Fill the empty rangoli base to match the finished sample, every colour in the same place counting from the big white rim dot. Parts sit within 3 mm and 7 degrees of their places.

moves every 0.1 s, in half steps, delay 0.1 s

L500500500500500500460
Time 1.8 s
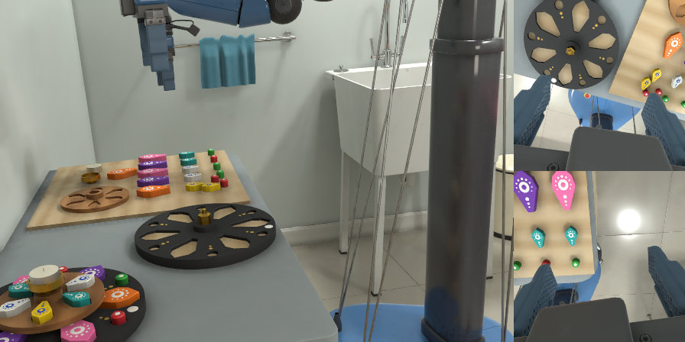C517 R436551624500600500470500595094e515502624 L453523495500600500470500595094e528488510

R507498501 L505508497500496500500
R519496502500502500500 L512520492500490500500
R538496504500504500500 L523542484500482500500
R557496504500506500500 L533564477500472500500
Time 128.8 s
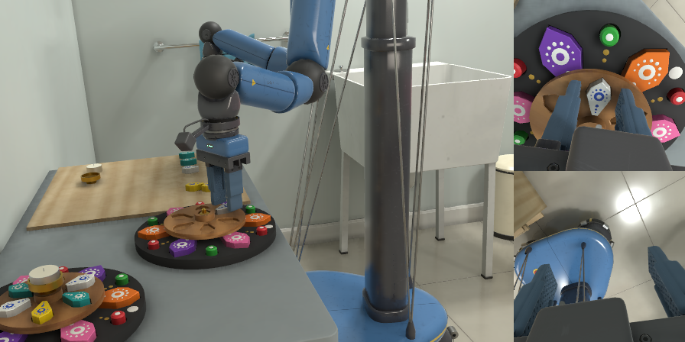C517 R461581709500600500514500599094e534546685 L479585491500600500565500424037e522542557

L491490531500532500500
L486498549500548500500
L482500564500564500500
L478500575500576500500
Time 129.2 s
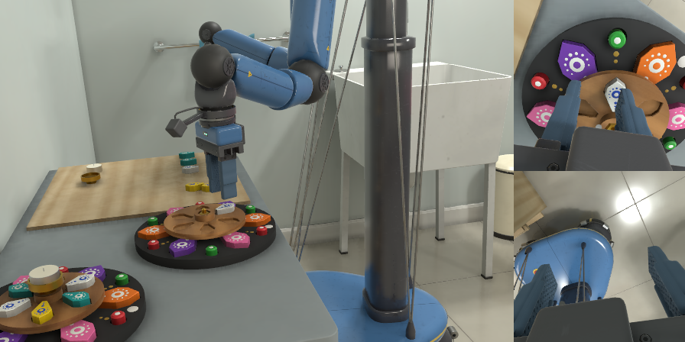C517 R461581709500600500514500599094e534546685 L476583500500600500540500408037e524544563

L476500580500580500500
L476500580502582499500
L476500580502584499500
L476500580503582501500
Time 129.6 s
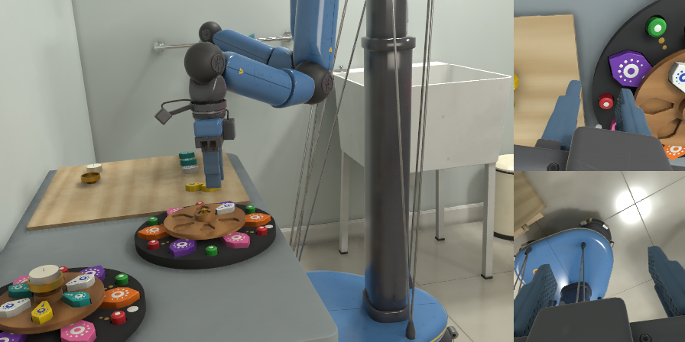C517 R461581709500600500514500599094e534546685 L471583517501600499479500402037e528545571

L476500580503582501500
L476500580500582500500
L477500582500582500500
L476500580503582501500
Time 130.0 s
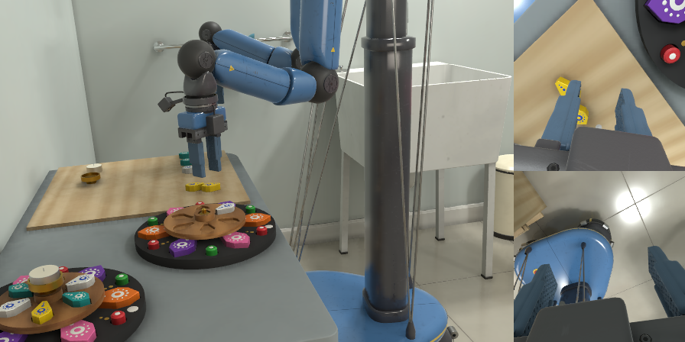C517 R461581709500600500514500599094e534546685 L466583535500600499426500433037e532546576

L476500580503584501500
L476500580502582499500
L475500581502582499500
L475500581503582501500
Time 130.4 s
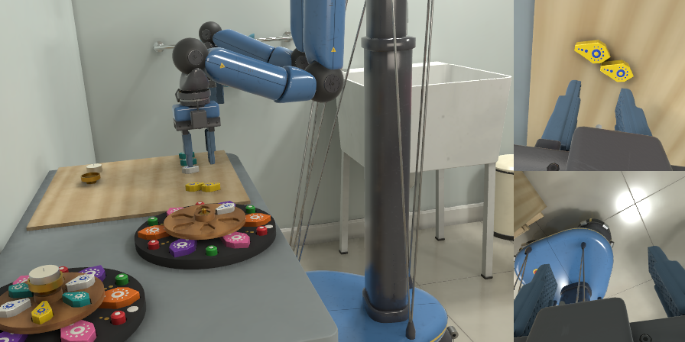C517 R461581709500600500514500599094e534546685 L461583553501600499400501491037e534546577

L475500581501582502500
L476500580500582500500
L476500580502582499500
L475500581502584499500
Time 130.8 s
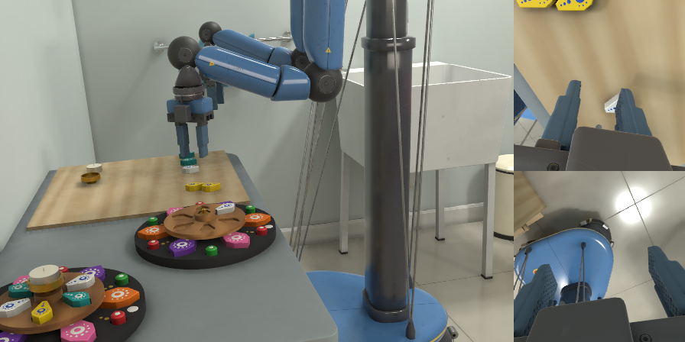C517 R461581709500600500514500599094e534546685 L456583570500600499414501551037e532546577

L476500578503580501500
L477502573503574501500
L479512563502564499500
L484522550500552500500
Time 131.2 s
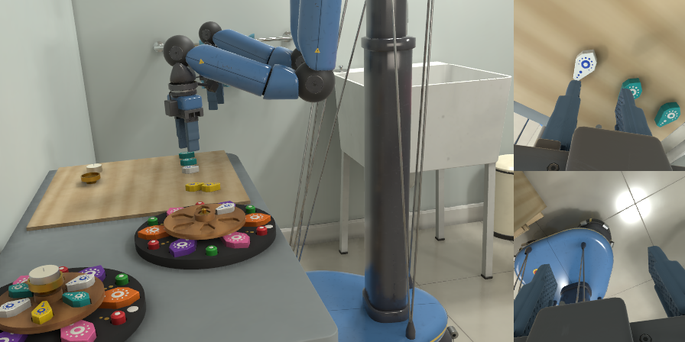C517 R461581709500600500514500599094e534546685 L451584587500600500457500590037e527545579

L489524537501538502500
L493520523503522501500
L496514511502512499500
hold
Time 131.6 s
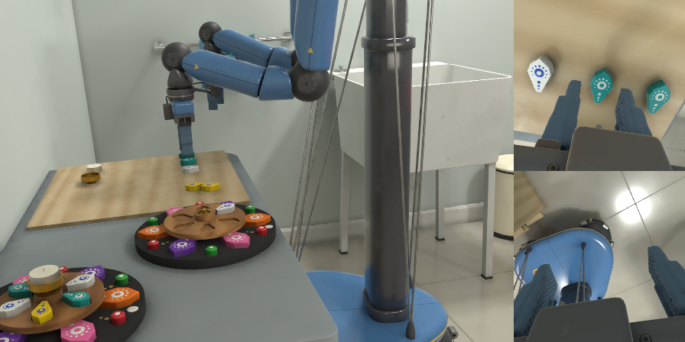C517 R461581709500600500514500599094e534546685 L449588594500600500481500598037e525545580

hold
hold
L500512500
L502526499
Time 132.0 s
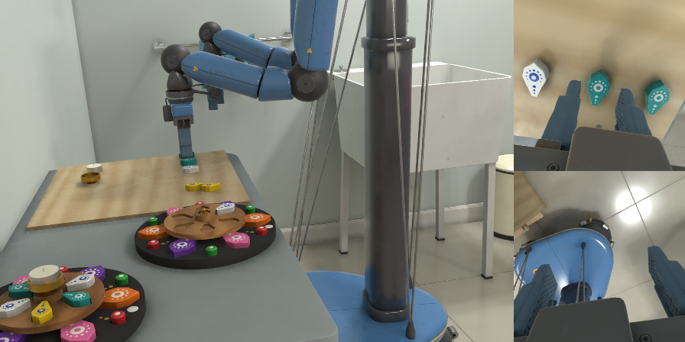C517 R461581709500600500514500599094e534546685 L448589594500600500482500598037e526545580

L502526499
L499518498
L500508500
hold
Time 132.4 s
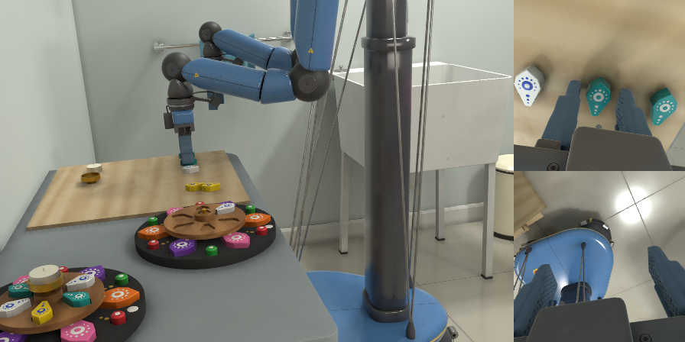C517 R461581709500600500514500599094e534546685 L448594594500600500482500598037e526545579

hold
hold
hold
L500500500500500500478
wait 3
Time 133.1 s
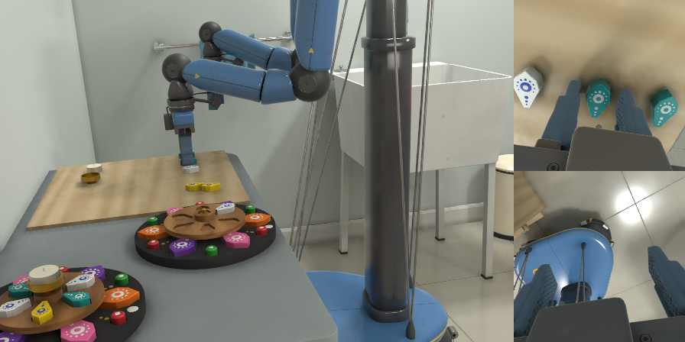C517 R461581709500600500514500599094e534546685 L449594594500600500482500598030e526545579

hold
hold
L500496500
L500480500
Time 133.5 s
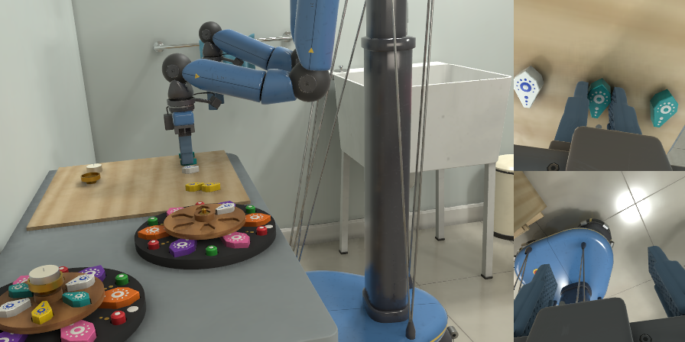C517 R461581709500600500514500599094e534546685 L449594594500600500482500598023e526545579

L501462497
L501452484500502500500
L502450468500504500500
L504460445500508500500
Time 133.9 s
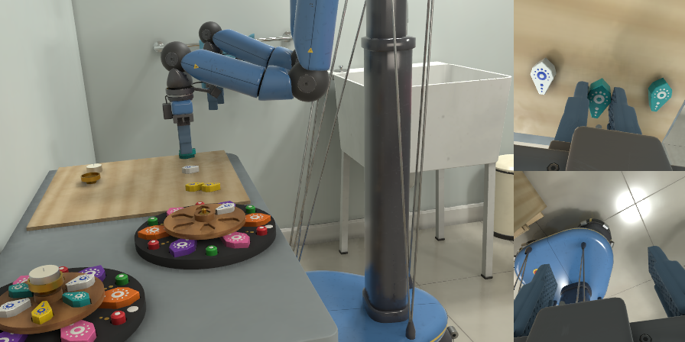C517 R461581709500600500514500599094e534546685 L449584591500600500484500599023e526545579

L507476423500512500500
L509490404499514498500
L511496393497514499500
L510500387498516501500
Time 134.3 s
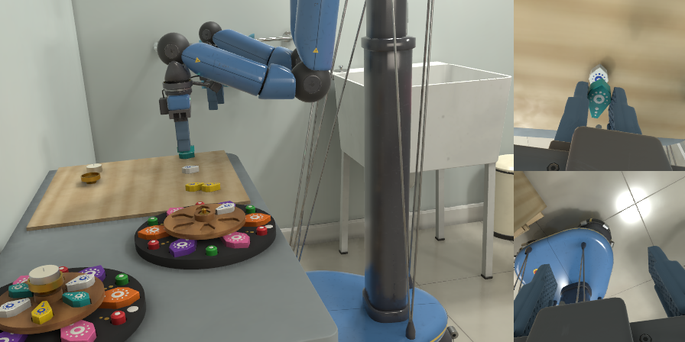C517 R461581709500600500514500599094e534546685 L451581571500600501494499600023e527545577

L511500384498516501500
L511500384498516501500
L510500387497516499500
L510500387497516499500
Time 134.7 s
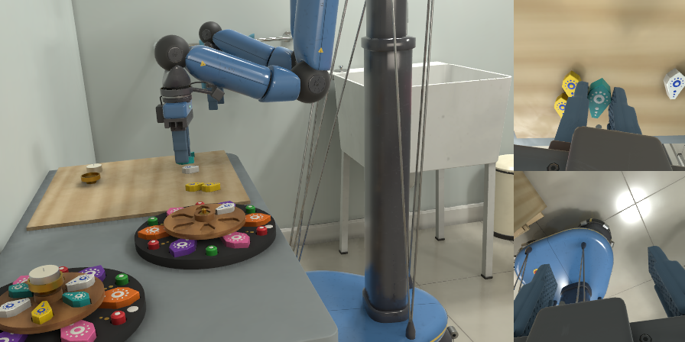C517 R461581709500600500514500599094e534546685 L453581546500600501506499600023e524545573

L510500387498516501500
L511500384498516501500
L511500384497516499500
L509500385497516499500
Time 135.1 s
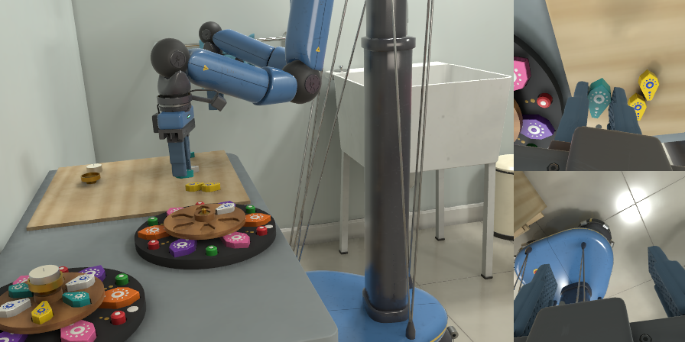C517 R461581709500600500514500599094e534546685 L455581521500600501518499598023e518543565

L510500387497516499500
L509500394498514501500
L509500403498514501500
L507498419498512501500
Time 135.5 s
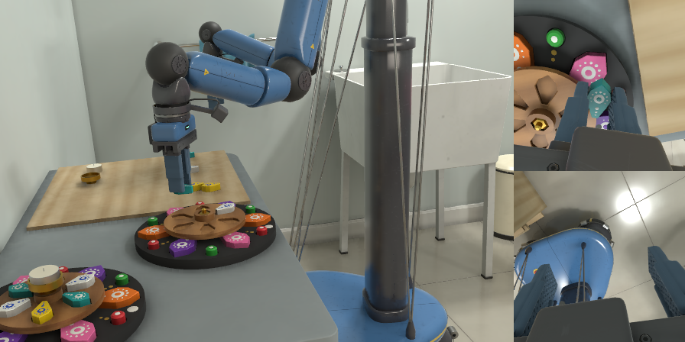C517 R461581709500600500514500599094e534546685 L457581498500600501529499596023e512539554

L505498437499508498500
L502500459499506498500
L501500475
hold
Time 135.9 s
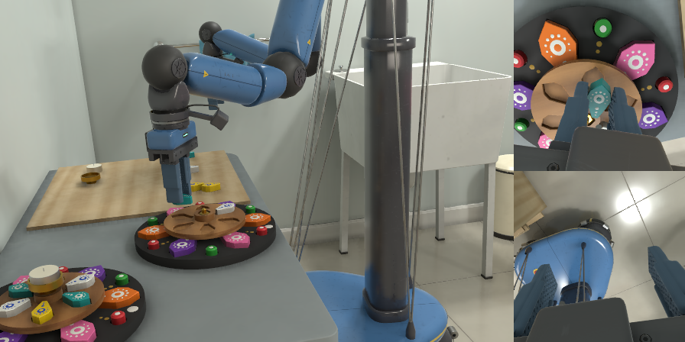C517 R461581709500600500514500599094e534546685 L458581488501600500534499594023e509536547

hold
L500498500
hold
L500502500
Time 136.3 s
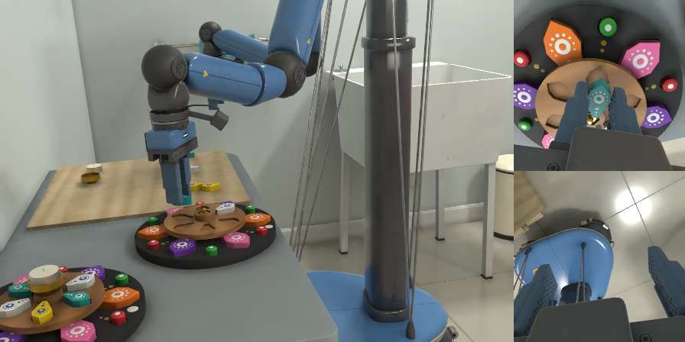C517 R461581709500600500514500599094e534546685 L458581488501600500534500594023e509536547

L500512500
L499522498500502500500
L499524498
L500520500
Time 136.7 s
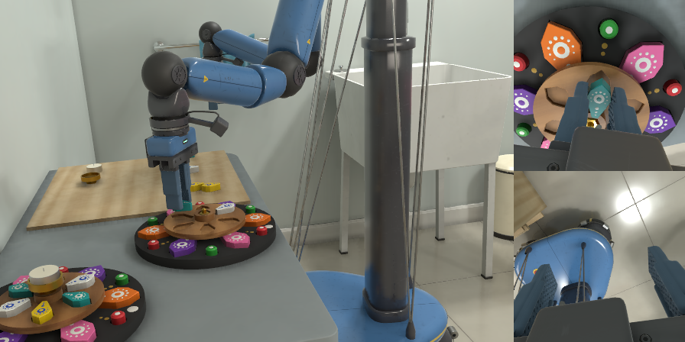C517 R461581709500600500514500599094e534546685 L458585487501600500534499594023e509536547

L500518500
L500514500
L500508500
hold
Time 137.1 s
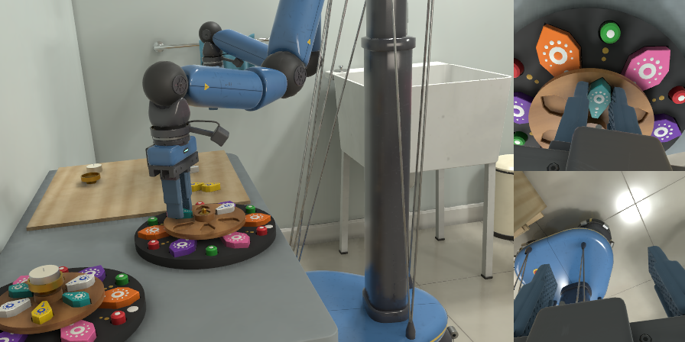C517 R461581709500600500514500599094e534546685 L458588487501600500534500594023e509537548

hold
hold
hold
L501500502500500500514
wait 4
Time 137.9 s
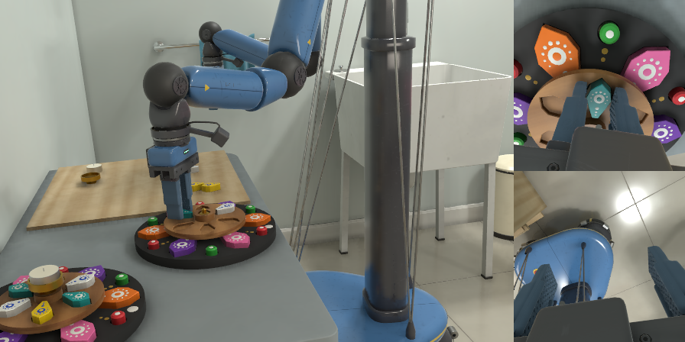C517 R461581709500600500514500599094e534546685 L458588487501600500534500594038e510537548

hold
L500496500
L500482500
L499468503
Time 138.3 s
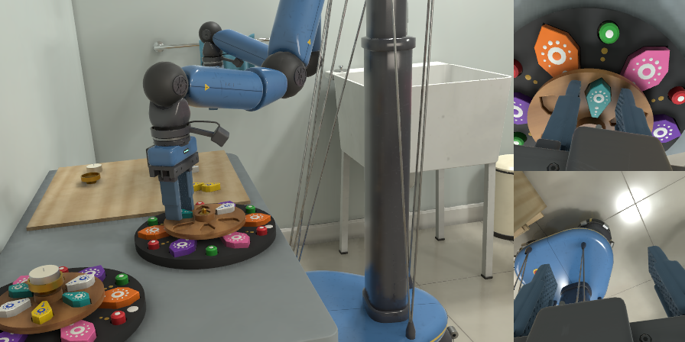C517 R461581709500600500514500599094e534546685 L458587487501600500534500594037e509537548

L500474513500496500500
L499486529500492500500
L498494556500486500500
L497498577500478500500
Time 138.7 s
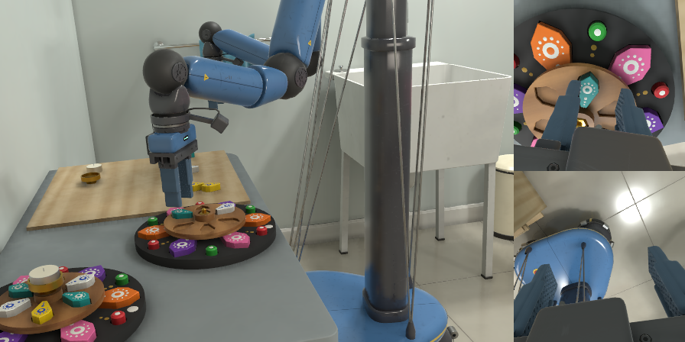C517 R461581709500600500514500599094e534546685 L458583494500600500529500596037e511538552

L499500596500474500500
L498500607500472500500
L497500613500470500500
L497500613501470502500
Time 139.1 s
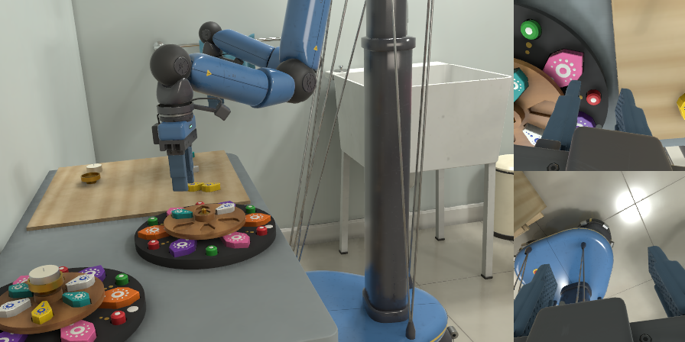C517 R461581709500600500514500599094e534546685 L457583517500600499508501600037e518543565

L498504606503470501500
L498508597502474499500
L498518579502478499500
L498526561503482501500
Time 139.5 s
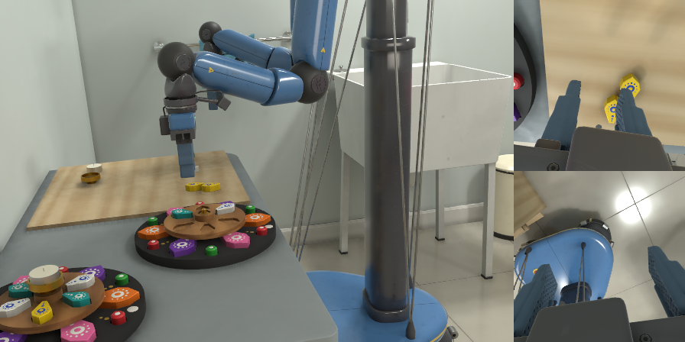C517 R461581709500600500514500599094e534546685 L457585538500600499488501599037e526545573

L498526541503490501500
L499518525500494500500
L501508511
hold
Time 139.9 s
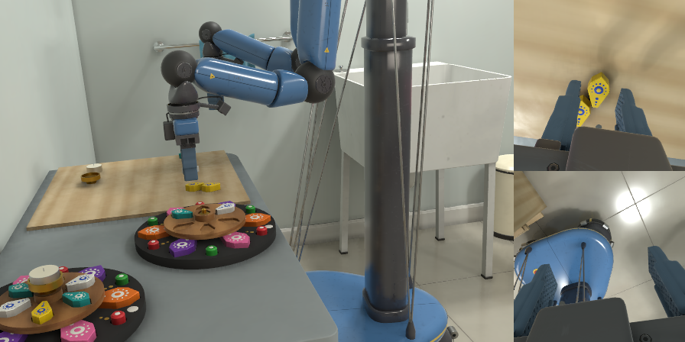C517 R461581709500600500514500599094e534546685 L457589544500600499482501598037e529545575

L499500498
hold
L500502500
L500514500
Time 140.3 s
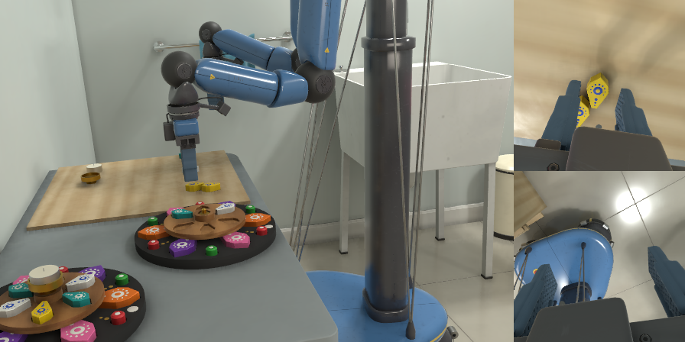C517 R461581709500600500514500599094e534546685 L457589544500600500482500598037e529545575

L499526498
L501524497
L502518499
L500510500
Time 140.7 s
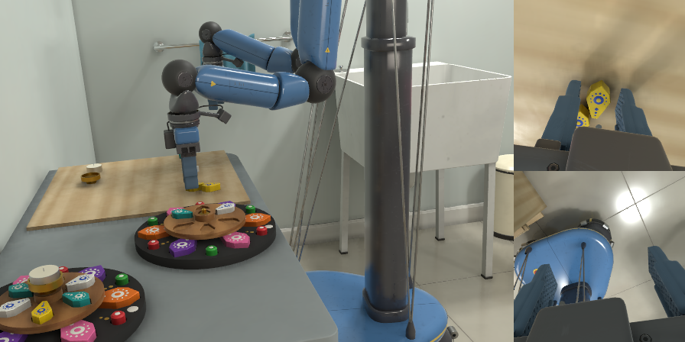C517 R461581709500600500514500599094e534546685 L457594544500600500482500598037e529545575

hold
hold
hold
L500498500500500500478
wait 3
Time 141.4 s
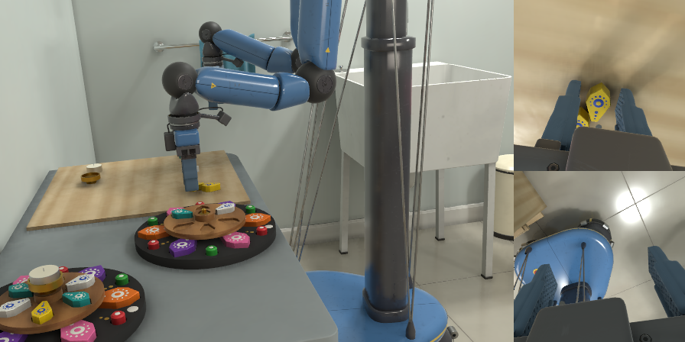C517 R461581709500600500514500599094e534546685 L456594544500600500482500598033e529545575

hold
hold
L500490500
L500472500
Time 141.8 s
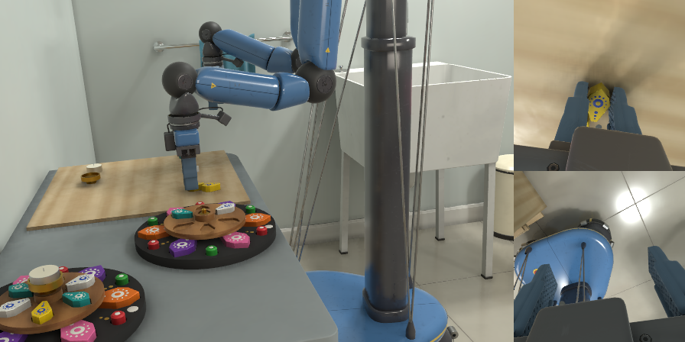C517 R461581709500600500514500599094e534546685 L456594544500600500482500598023e529545575

L502456495500506500500
L505448487500514500500
L507454472500528500500
L509466454502544499500
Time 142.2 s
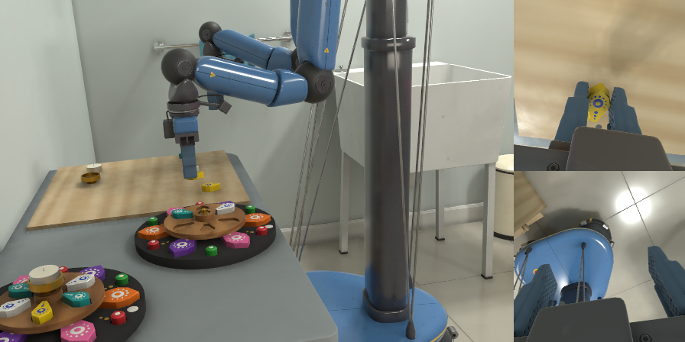C517 R461581709500600500514500599094e534546685 L457584542500600500490500599023e527545574

L513482440502556499500
L517494430500566500500
L518498422498572501500
L518500422497574499500
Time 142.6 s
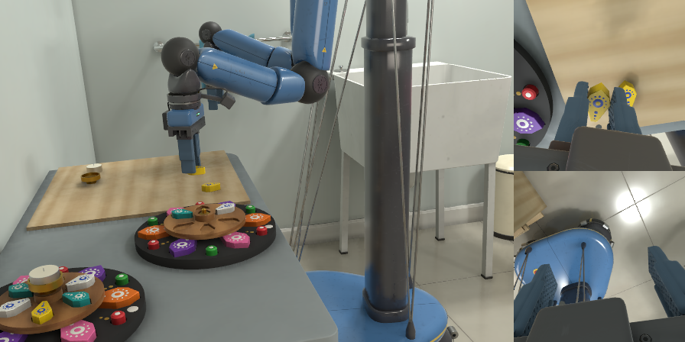C517 R461581709500600500514500599094e534546685 L460581528500600501534499594023e523544569

L516500423497574499500
L518500422498576501500
L518498427500572500500
L516498432500568500500
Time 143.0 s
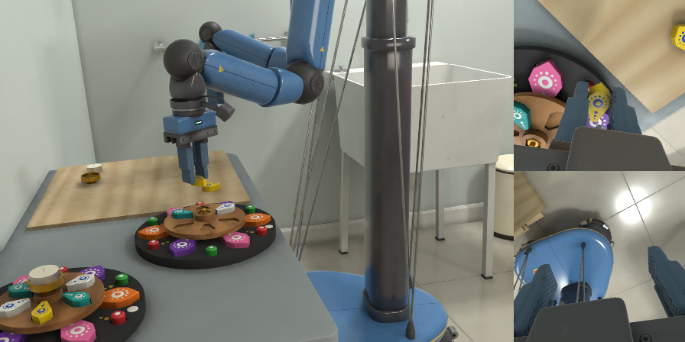C517 R461581709500600500514500599094e534546685 L464581511500600501579500561023e520543562

L513500440498558501500
L511500453498546501500
L508498465497534499500
L506498480499522498500
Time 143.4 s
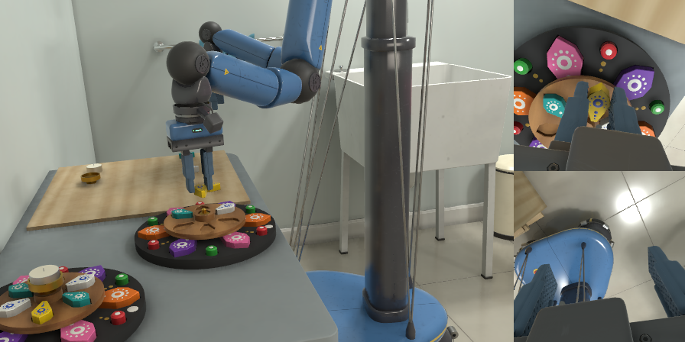C517 R461581709500600500514500599094e534546685 L467581499500600500597500525023e517541557

L504498489500512500500
hold
L500500500
hold
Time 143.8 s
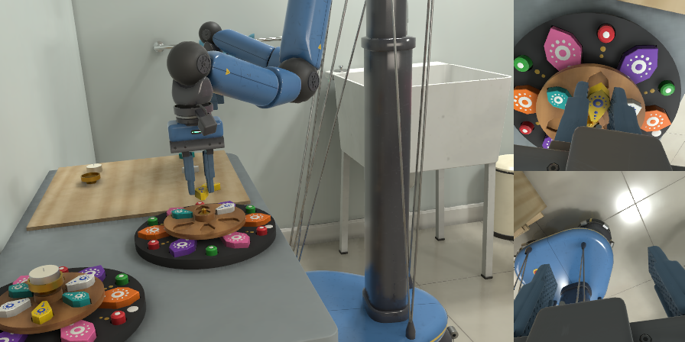C517 R461581709500600500514500599094e534546685 L467581497500600500598500517023e517541556

hold
L500512500
L500526500500502500500
L500526500
L500522500
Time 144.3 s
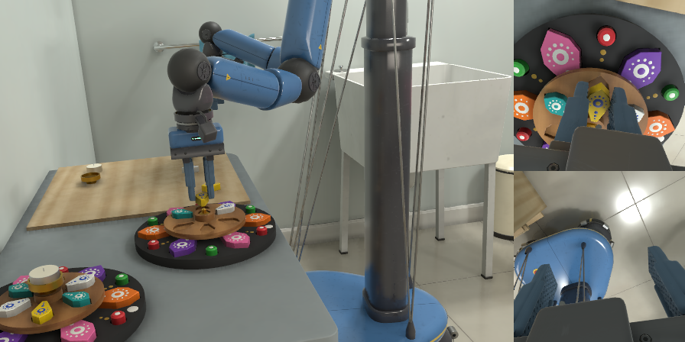C517 R461581709500600500514500599094e534546685 L467585497500600500599500517023e518541557

L500518500
L500514500
L500508500
hold
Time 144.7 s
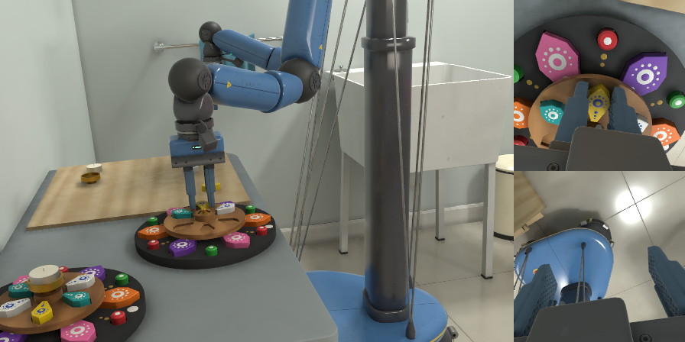C517 R461581709500600500514500599094e534546685 L467588496500600500599500517023e518541557

hold
L500502500500500500514
hold
hold
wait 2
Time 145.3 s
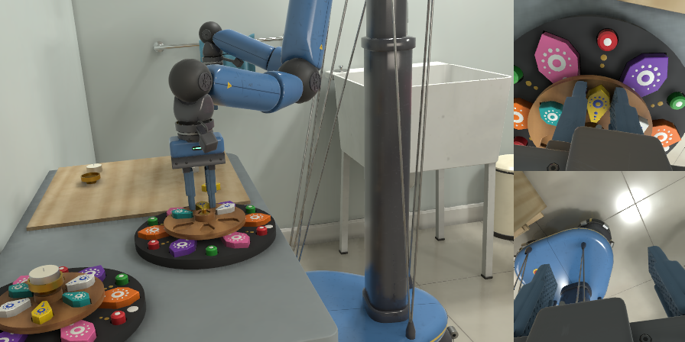C517 R461581709500600500514500599094e534546685 L467589497500600500599500517038e518542557

hold
L500488500
L500472500
L499468507500496500500
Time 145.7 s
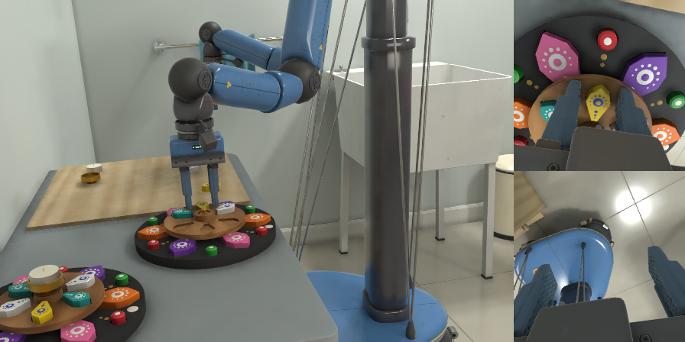C517 R461581709500600500514500599094e534546685 L467586496500600500599500517037e518541557

L495478522500488500500
L492488544500476500500
L487496566500462500500
L484500587500452500500
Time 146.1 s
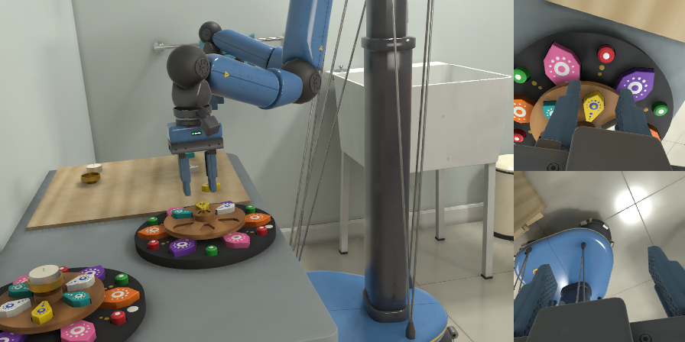C517 R461581709500600500514500599094e534546685 L465583505500600500594500534037e519543562

L481500603502444499500
L478500611502438499500
L479500612500436500500
L479500612501436502500
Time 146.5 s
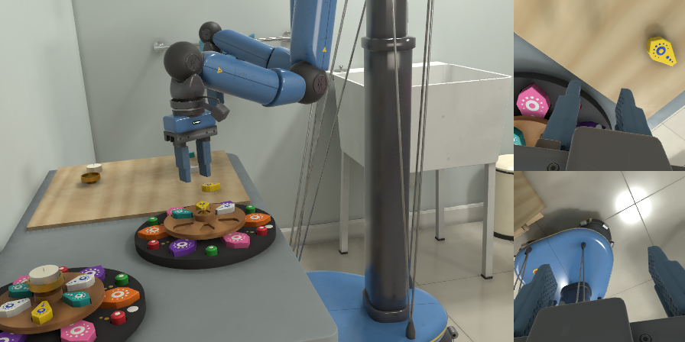C517 R461581709500600500514500599094e534546685 L461583529501600499570500572037e525545571

L479500612503438501500
L479500612503438501500
L477500613502436499500
L478502611502438499500
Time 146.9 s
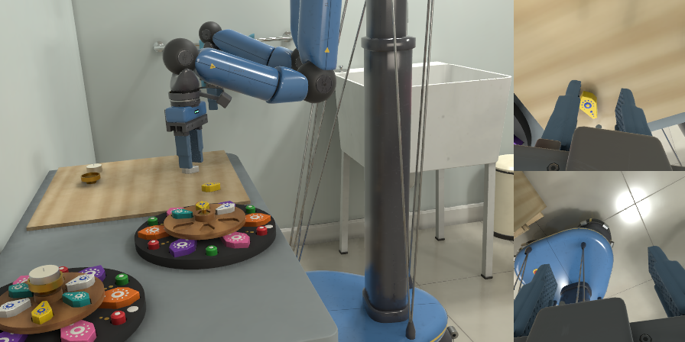C517 R461581709500600500514500599094e534546685 L456583554500600499528500596037e530545576

L480506601501442502500
L483512588501450502500
L486522571503460501500
L489526550503472501500
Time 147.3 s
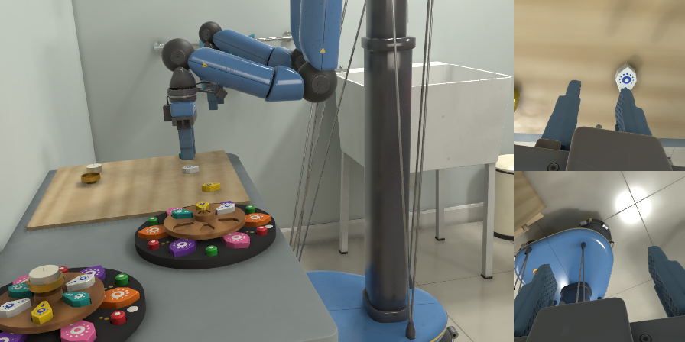C517 R461581709500600500514500599094e534546685 L452585573500600499491501600037e530545577

L493522532502482499500
L495512518
L498506505501498502500
hold
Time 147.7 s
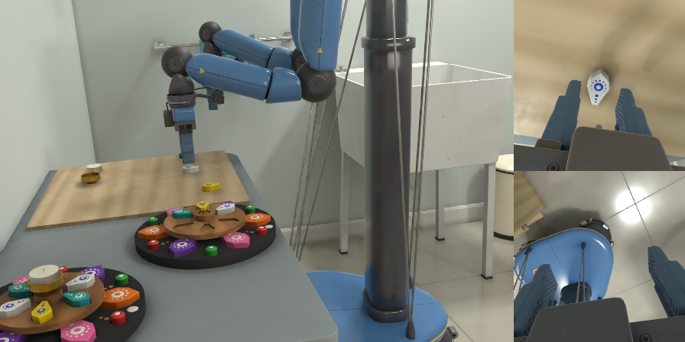C517 R461581709500600500514500599094e534546685 L451589578500600500483500598037e530545578

hold
hold
L499512498
L499526498
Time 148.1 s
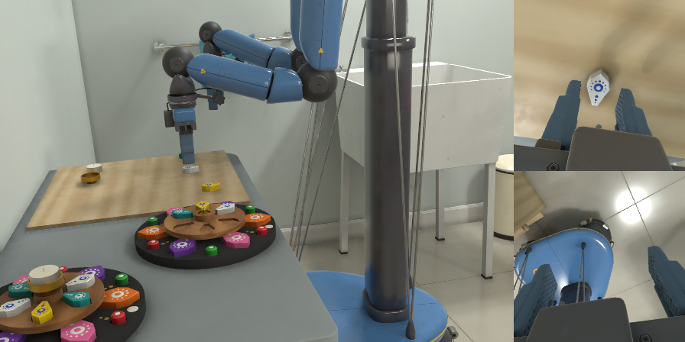C517 R461581709500600500514500599094e534546685 L451590577500600500483500598037e530545578

L500526500
L500518500500498500500
hold
L502502499
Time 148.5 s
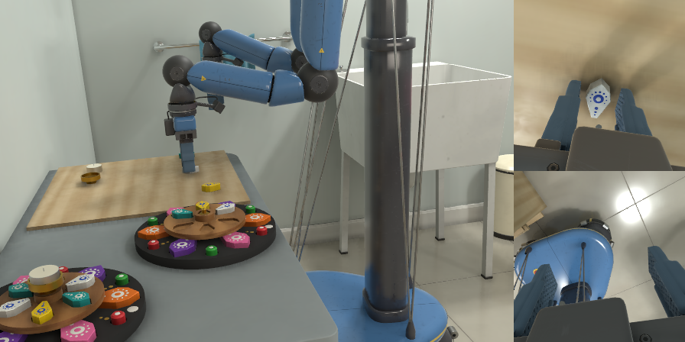C517 R461581709500600500514500599094e534546685 L451594577500600500482500598037e531545578

hold
hold
L500500500500500500478
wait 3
L500498500
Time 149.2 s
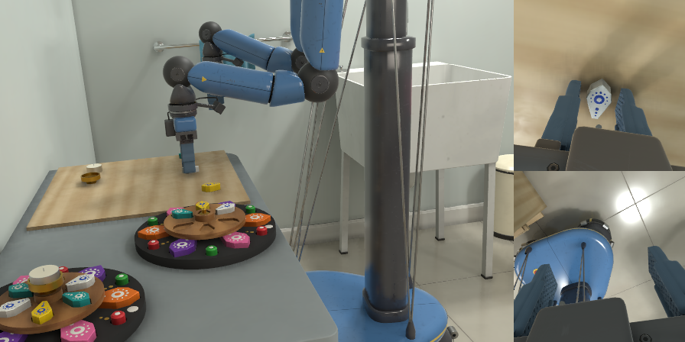C517 R461581709500600500514500599094e534546685 L451594577500600500482500598030e531545578

hold
L500496500
L500480500
L501462497500500500490
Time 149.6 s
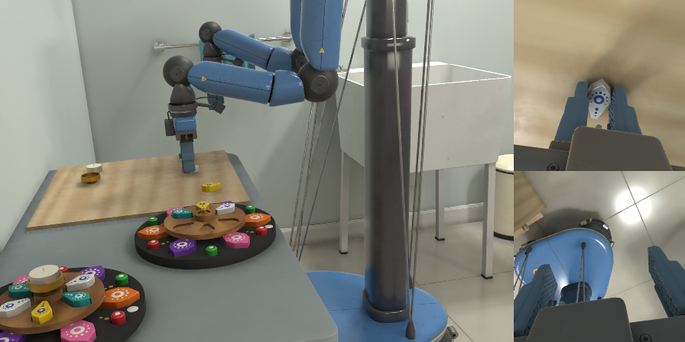C517 R461581709500600500514500599094e534546685 L452593577500600500482500598023e531545578

L501452484500498500500
L502450468500496500500
L504460440501492497500
L508476416499488498500
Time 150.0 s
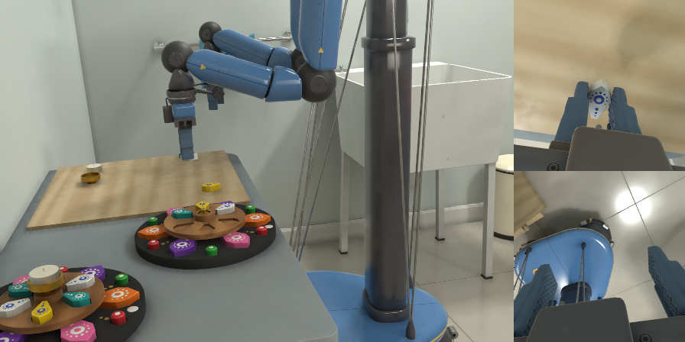C517 R461581709500600500514500599094e534546685 L452583572500600500480500598023e528545577

L510490395500484500500
L510498382500482500500
L510500378497482499500
L510500378497482499500
